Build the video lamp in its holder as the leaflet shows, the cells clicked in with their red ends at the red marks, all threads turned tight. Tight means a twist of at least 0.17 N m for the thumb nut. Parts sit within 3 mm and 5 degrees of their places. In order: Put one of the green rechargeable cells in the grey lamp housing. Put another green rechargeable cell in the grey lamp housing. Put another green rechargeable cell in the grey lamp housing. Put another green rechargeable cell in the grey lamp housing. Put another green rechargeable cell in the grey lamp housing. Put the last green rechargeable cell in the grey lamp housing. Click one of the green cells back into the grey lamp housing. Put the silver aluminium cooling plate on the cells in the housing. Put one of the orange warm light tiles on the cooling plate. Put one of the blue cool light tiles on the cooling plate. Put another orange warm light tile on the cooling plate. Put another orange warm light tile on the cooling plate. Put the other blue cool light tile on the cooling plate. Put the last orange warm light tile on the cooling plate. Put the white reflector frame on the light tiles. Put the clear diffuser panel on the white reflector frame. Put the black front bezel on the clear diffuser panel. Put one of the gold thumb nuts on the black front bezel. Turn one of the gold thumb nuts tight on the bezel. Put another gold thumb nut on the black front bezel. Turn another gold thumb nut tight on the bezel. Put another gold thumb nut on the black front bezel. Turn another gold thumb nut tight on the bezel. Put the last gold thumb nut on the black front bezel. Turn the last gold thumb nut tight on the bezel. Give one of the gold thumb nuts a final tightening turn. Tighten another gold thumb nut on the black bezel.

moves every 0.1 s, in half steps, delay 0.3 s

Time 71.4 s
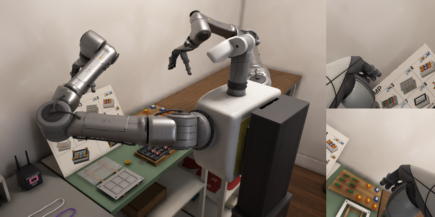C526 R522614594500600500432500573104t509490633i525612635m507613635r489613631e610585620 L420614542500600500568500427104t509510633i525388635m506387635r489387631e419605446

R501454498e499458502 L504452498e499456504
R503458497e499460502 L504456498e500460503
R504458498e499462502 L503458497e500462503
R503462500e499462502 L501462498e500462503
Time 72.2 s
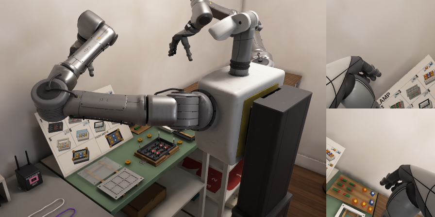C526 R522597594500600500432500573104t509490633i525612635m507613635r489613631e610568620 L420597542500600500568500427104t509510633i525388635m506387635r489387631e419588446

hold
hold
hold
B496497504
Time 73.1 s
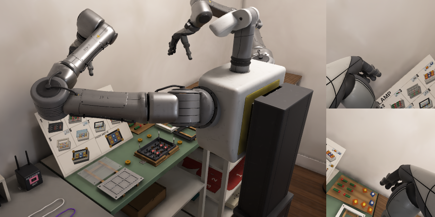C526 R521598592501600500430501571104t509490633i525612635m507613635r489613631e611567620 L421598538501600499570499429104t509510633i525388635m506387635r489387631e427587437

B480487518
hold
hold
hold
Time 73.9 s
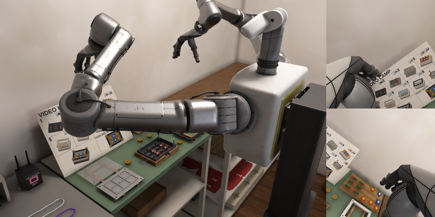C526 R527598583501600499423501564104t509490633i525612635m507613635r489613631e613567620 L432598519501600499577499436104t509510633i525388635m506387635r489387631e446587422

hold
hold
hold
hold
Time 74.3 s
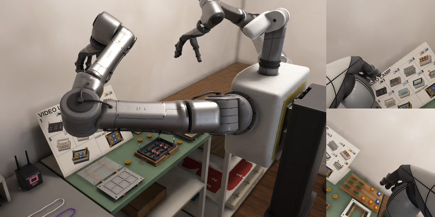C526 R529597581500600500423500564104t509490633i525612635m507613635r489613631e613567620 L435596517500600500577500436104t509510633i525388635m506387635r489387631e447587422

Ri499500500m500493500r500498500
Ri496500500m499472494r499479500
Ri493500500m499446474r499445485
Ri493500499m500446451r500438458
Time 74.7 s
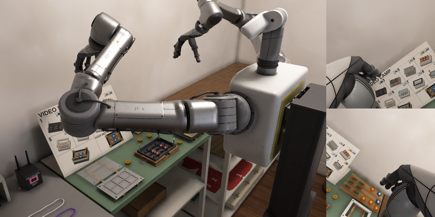C526 R529597581500600500423500564104t509490633i525612635m507612635r489613631e613567620 L434597517500600500577500436104t509510633i525388635m506387635r489387631e447587421

Rm501468458r501458444
Ri498502499m501490478r502486459
Rm501498492
Rm500499494r501500494
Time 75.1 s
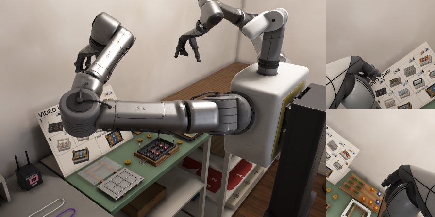C526 R529597582500600500423500564074t509490633i518609635m506551597r488549602e613567620 L434597518500600500577500436104t509510633i525388635m506387635r489387631e447587422

Rt501504501i499500500r500500498 L501500498t500498500i500502500m500502500r500502500
R501500498t501507501i500496500m500500498 L503506497t501495501i500505501m500505500r500505500
R500502500t501509500i500493500 L503518490t501492500i500508500m500508500r500508500
R494510500t501510500i500491500 L504550477t501491500i500509500m500510500r500510500
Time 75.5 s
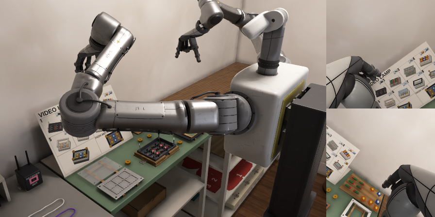C526 R529597581500600500423500564072t509490633i516609635m507547581r490543572e613567620 L434597517500600500577500436104t509510633i525388635m506387635r489387631e447587421

R489518501t502510500i500491500 L502586463t502490500i500510500m500511500r500510500
R479534503t502510500i500490500 L503624447t502490500i500510500m500511500r500511500
R471548507t502511500i500490500 L504650436t502490500i500510500m500511500r500511500
R460566511t502511500i500489500 L504664430t502489500i500510500m500510500r500511500
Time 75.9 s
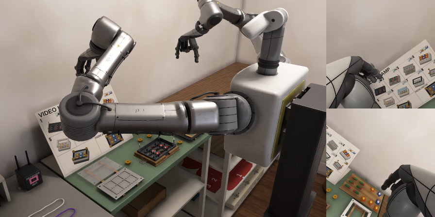C526 R528599582500600500423500564055t511502634i516600636m507547580r489543572e612568620 L435604515500600500577500436086t510500634i525398635m506398635r489397631e448592415

R453580513t502510500i500489500 L504666430t502489500i500510500m500510500r500510500
R446594517t501509500i500489500 L504664433t502489500i500511500m500511500r500510500
R442602519t501508500i500494500 L507658436t500490499i500506499m500503499r500505500e544556432
R439608519t501507500i500494500 L508636444t500502500i500501500m500501500r500501500e538548448
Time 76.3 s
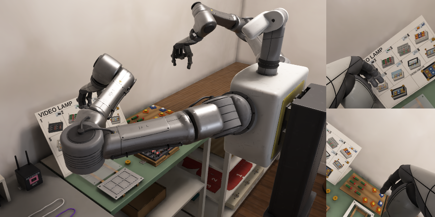C526 R520610584501600500423501564035t513515634i516586636m507547580r489543572e606576621 L435637501500600500577500436059t512487634i525412636m506411635r489411631e455606394

R438610518t500501500i501493499r500500499 L506606455t500502500i500501500m500502500r500502500e530538465
R438610518t501517496i503477494m500500497r500500497 L503566471t500499500m500500501
R436610520500498503500t500500501i500499500m500501500r500501500 L503532487t502478496i499512498m500505499
R438610521t500503499i499500500r500500501 L503510497t500500501i500501500m500501500
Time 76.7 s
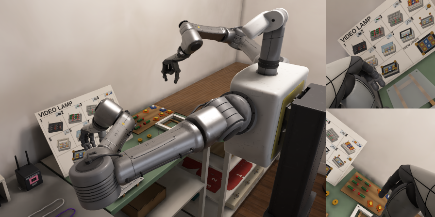C526 R507632588501600500423501564021t514525634i516577636m507547580r489543572e597589622 L436668489500600500577500436046t514480634i525419635m506417635r489418631e464615382

R438610521t499494501i498511502m500500502 Lt500499501i500501500m500502500
R439610519i499505501 Lt498509502i501495501
R441606518
R443598518
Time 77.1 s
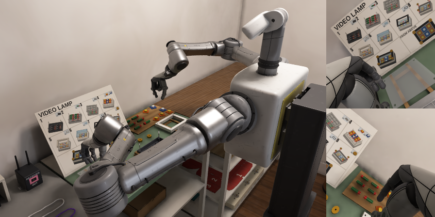C526 R493656592501600499422502563013t515529633i517569634m507548580r489544571e587603619 L436675486500600500577500436033t515472633i524424635m506421635r489420631e465617381

R449590517503500503500
R457574514
R467560511
R477542509
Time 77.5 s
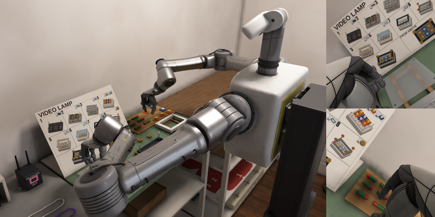C526 R480678595501600499422502563017t515527634i516574635m507547581r489543571e578614614 L436675486500600500577500436040t514477634i525421635m506421635r489420631e465617381

R486526507500500503500
R495512503
R499506502
hold
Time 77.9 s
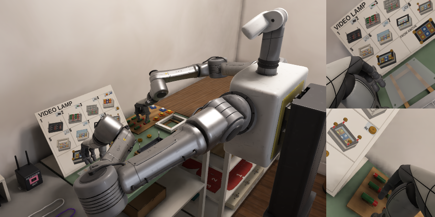C526 R473691597501600500422501563018t515527634i516574635m507547581r489543571e573620611 L436675486500600500577500436040t514477634i525421635m506421635r489420631e465617381

hold
hold
hold
hold
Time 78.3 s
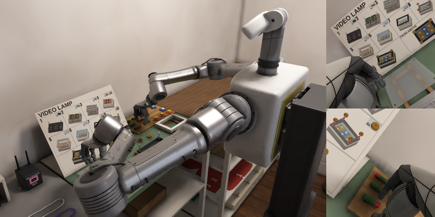C526 R472692598500600500422500563018t515527634i516574635m507547581r489543571e573621610 L436675486500600500577500436040t514477634i525421635m506421635r489420631e465617381

R504496501 L506496500
R506494500
R506496500 L506496500
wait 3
Lt499506501i500491500m500496500
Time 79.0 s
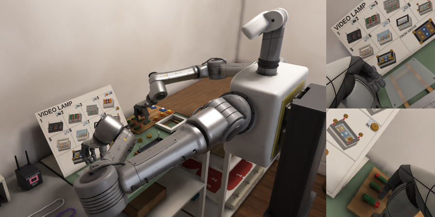C526 R473692598500600500422500563018t515527634i516574635m507547581r489543571e573621611 L436675486500600500577500436040t514477634i525421635m506421635r489420631e465617380

Lt496525500i501470496m500480499r500490500
Lt494543493i500455488m500457491r500474497
Lt494549484i499453481m500452484r500450485
Lt496537480m500462481r500452481
Li500482487
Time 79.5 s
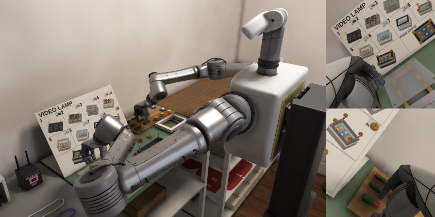C526 R473692598500600500422500563018t515527634i516574635m507547581r489543571e573621611 L436675486500600500577500436073t511493635i526401634m506408635r489414631e465617380

Lm500489492r500488492
Li500496496r500494494
R502498501i500499500 Lt500502499
R495504506t501504501i500495500 Lm500499499
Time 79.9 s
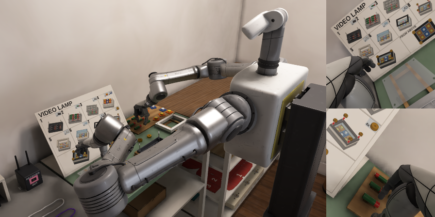C526 R473692598500600500422500563018t515527634i516574635m507547581r489543571e573621611 L436675486500600500577500436104t506537616i525360614m507362615r489362613e465617380

R487512512
R483524517t501504500i500495500
R483532517t501505500i500495500
R489528509t501505500i500495500
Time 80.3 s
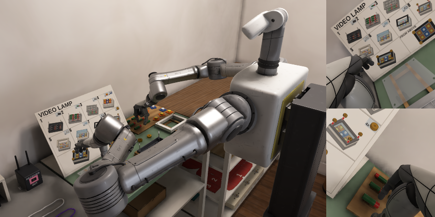C526 R471692598500600500422500563014t515529634i516571636m507547581r489543571e572621610 L436675486500600500577500436104t506539615i525358612m507358613r489357608e465617380

R497518503t501504500i501494500
R503508500t501505500i501494500
Rt500501500i501494500
hold
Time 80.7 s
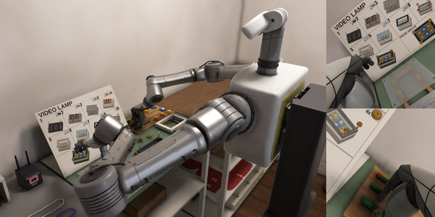C526 R468699601501600500422501563005t516534634i517565636m507547581r489543571e570624608 L436675486500600500577500436104t506539615i525358612m507358612r489357608e465617380

Rt501510497i501490496m500500498r500500499
Rt502521492i503481491m500500496r500500497
Rt503530488i505474487
Rt503529488m500500497r500500497
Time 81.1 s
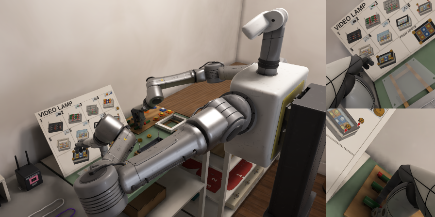C526 R468699601500600500422500563003t516535635i517561636m507547581r489543571e570624608 L436675486500600500577500436104t506539615i525358612m507358612r489357608e465617380

Rt503528489m500500497r500500497
R503496500t503528489m500500497r500500497 Li500501501m500501501r500501501
R503484500t503528489m500500497r500500497 Lt500497502i500505505m500505505r500505505
R504470495t503527488m500500497r500501497e500492503 Lt501493504i500508508m500508508r500508508
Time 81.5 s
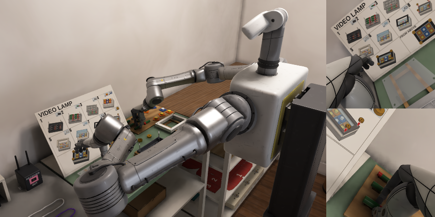C526 R468699601500600500422500563000t516537634i518560635m507547576r489543568e570624608 L436675486500600500577500436104t506539615i525358612m507358612r489357608e465617380

R511456478t503527488m500500497r500501497e503488505 Lt501492508i500510509m500510509r500510509
R519450456t503527488m500500497r500501497 Lt501489509i500511509m500511509r500510509
R530462421t503527489i505474487m500500497r500501498 Lt501488507i500511508m500511508r500511509
R542482391t503527489m500501497 Lt501488505i500511508m500511508r500511508
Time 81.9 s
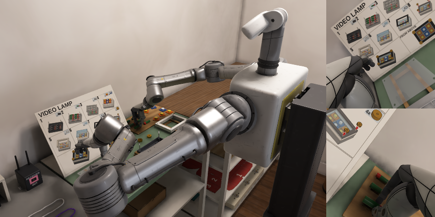C526 R468696600500600500422500563000t516538634i518560635m507547572r489544564e571623609 L436675486500600500577500436104t506534618i525364618m507364619r489363615e465617380

R548496371t503527489r500502499 Li500504503m500505503r500505504
R551500362t503527489e474524478 Li500504503m500505503r500505503
R553500359t503527489 Li500503502
R553500362t503527489 Lt499506498i500504502
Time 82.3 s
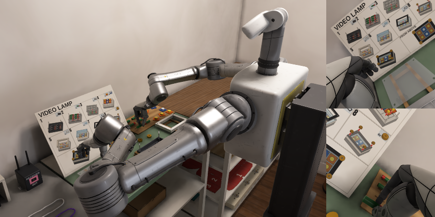C526 R475689582499600500422499563000t516538634i518560635m507548569r489545561e570621609 L436675486500600500577500436104t508520628i525377629m506377629r489377626e465617380

R546500377498502499500t503527489 Lt499488503i500512504m500507502
R538504399t503527489 Lt500497501i500501500m500499500
R527512434t503527489e475528468 Lt500499500m500498500
R517518464t503527489
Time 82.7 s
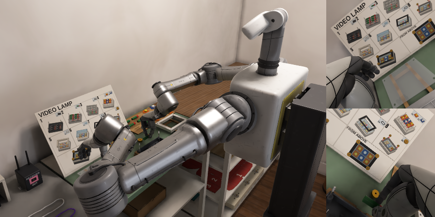C526 R486689553499600500422499563000t516538634i518560635m507549568r489547560e562627602 L436675486500600500577500436104t508520628i525382631m506381631r489380628e465617381

R509514486t502527489 Li500498500
Rt502527489
Rt502527489
Rt502527489
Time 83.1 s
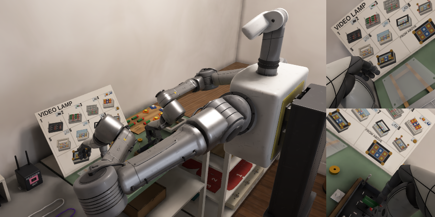C526 R490692541500600500423500564000t516538634i518560635m507549568r489547560e559631597 L436675486500600500577500436104t508516629i525382631m506381632r489380628e465617381

Rt503530487i506470485
R503502500t505540480i508462477
R502508501500502500500t505541478i509461475
R502514501500504500500t505542478i509460475
R503520500500504500500t504535480i507467478
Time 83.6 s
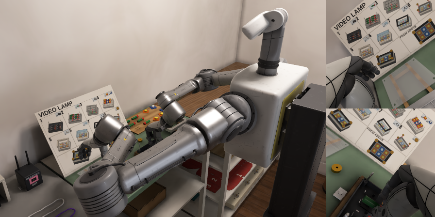C526 R490693541500600500423500563000t516538634i518560635m507549568r489547560e559631597 L436675486500600500577500436104t508517629i525381631m506381632r489380628e465617381

R504524498t499495502i499507503m500499509r500497508
R503498500t499499501i499504501m500499512r500497511
Rt500503500i500499500m500499509r500498508
Rt500505499m500500502r500500502
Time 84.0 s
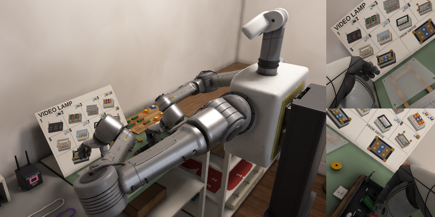C526 R490696541500600500424500565000t518544632i519554634m507548570r489546562e559633596 L436674486500600500577500436104t508517629i525381631m506381632r489380628e465617381

Rt500506498i501495498m500500498r500500498
Rt500507498i501494498
Rt500508498i501493498m500500498r500500498
Rt500506498i501496498r500500499
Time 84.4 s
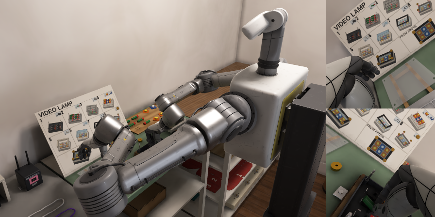C526 R490695541500600500424500565000t517543633i518556634m507547578r489544569e559632596 L436675486500600500577500436104t508517629i525381631m506381632r489380628e465617381

R502498501t499498500i499503500m500500501r500500501
Rt498491501i498511501m500500504r500500503
Rt498489501i498512501r500500503
Rt498490501r500500502
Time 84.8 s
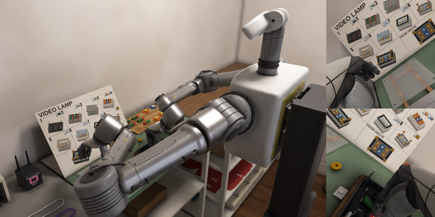C526 R490695541500600500424500565000t517543633i518557634m507547576r489544568e559632596 L436675486500600500577500436104t508517629i525381631m506381632r489380628e465617381

Rt499496500
R504494498
R503490497
R501490493
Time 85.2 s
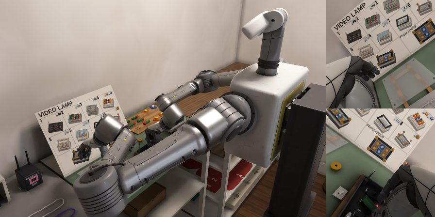C526 R490695541500600500424500565009t516532634i516568635m507547580r489544571e559632596 L436675486500600500577500436104t508517629i525381631m506381632r489380628e465617381

R501494490
R499496492
hold
R503498500
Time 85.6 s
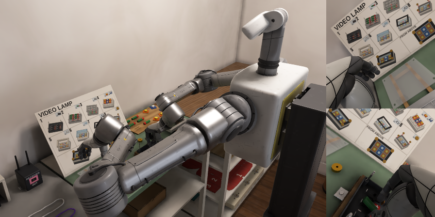C526 R490694540500600500424500565009t516532634i516568635m507547580r489544571e558632596 L436675486500600500577500436104t508517629i525381631m506381632r489380628e465617381

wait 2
Rt500504500i500497500
R503500500t501505500i501496500
Ri501496500
Rt501504500i501496500
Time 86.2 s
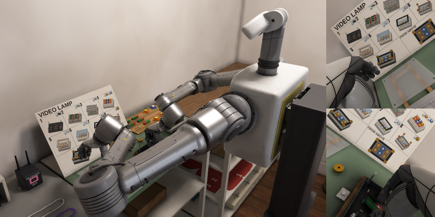C526 R490694540500600500424500565008t516533634i516568635m507547580r489544571e557632596 L436675486500600500577500436104t508517629i525381631m506381632r489380628e465617381

Rt500504500i500496500
Ri500496500
Rt500504500i500496500
Rt501504500i501496500
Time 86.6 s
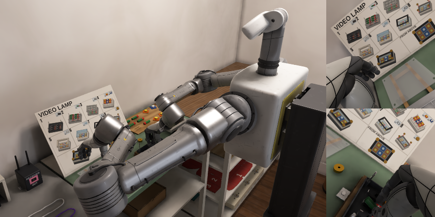C526 R490694539500600500424500565000t517539634i517562635m507547580r489544571e557632595 L436675486500600500577500436104t508517629i525381631m506381632r489380628e465617381

Rt501504500i501495500
Rt500504500
R502500501t501506498i501493498m500500499
Rt502521492i503479491m500500497r500500498
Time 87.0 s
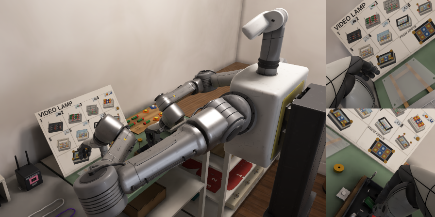C526 R490694539500600500424500565000t517543634i518558636m507547580r489544571e557632595 L436675486500600500577500436104t508517629i525381631m506381632r489380628e465617381

R503500500t501512496i502488496m500500496r500500497
R503500500t500504499i499496499r500500497
R503504500t501502499i499496499m500500497r500500497
R503512500m500500497r500500497
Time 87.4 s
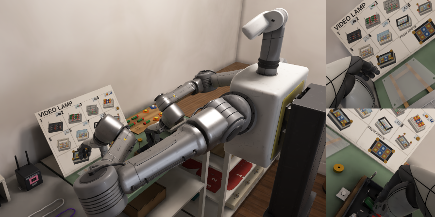C526 R489694540500600500424500565000t518545634i520556636m507547577r489544569e557632595 L436675486500600500577500436104t508517629i525381631m506381632r489380628e465617381

R503516500t501504498m500500497r500501497
R506520500t504521491i504479490m500500499r500501499
R506520500t507536481i507465479m500500499r500501499
R506518500t508537480i508462477m500501497r500501498
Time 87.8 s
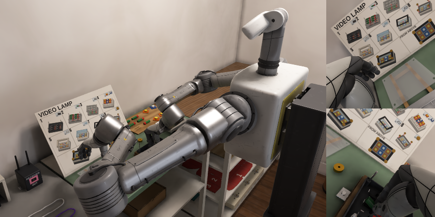C526 R489695540500600500424500565000t517543634i518556636m507547574r489544565e557632595 L436674486500600500577500436104t508517629i525381631m506381632r489380628e465617381

R506516500t507532484i507467482
R504510501t503528488i505472486
R504500501t502522491i504477489
R504488501t502517494i503482493m500499501r500500501
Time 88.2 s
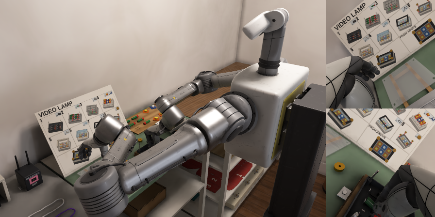C526 R489696539500600500424500565000t518545634i518555635m507548571r489545563e557633595 L437675486500600500577500436104t508517629i525381631m506381632r489380628e465617381

R506486500t501511496i502488495m500499502e502500501
Rt501511496i501487495m500499503r500499502
Rt501513495i501486494
R503496500t501514495i502484494
